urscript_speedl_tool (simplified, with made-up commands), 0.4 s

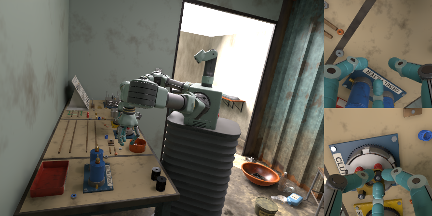R -207 454 1280, 0 100 0, -94 0 35, 15, tips 0 -15 147, 13 8 147, -14 8 147. L -126 423 921, 0 100 0, 100 0 -3, 37, tips 0 27 147, 23 -13 147, -23 -13 147. Base. Camera 550, 3 24 97, 99 -13 0

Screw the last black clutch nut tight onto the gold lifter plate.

right: speedl(in_tool([-0.001, 0.001, 0.001, 0.00, 0.00, 0.00]), a=5)
right: rq_move(255)
right: set_thumb([0.000, 0.029, -0.015])
right: set_index([-0.035, -0.021, -0.023])
right: set_middle([0.036, -0.020, -0.023])
left: speedl(in_tool([0.000, 0.000, 0.000, 0.00, 0.00, 0.00]), a=5)
left: rq_move(188)
left: set_thumb([0.000, 0.000, 0.000])
left: set_index([0.000, 0.000, 0.000])
left: set_middle([0.000, 0.000, 0.000])
set_base([0.000, 0.000, 0.000])
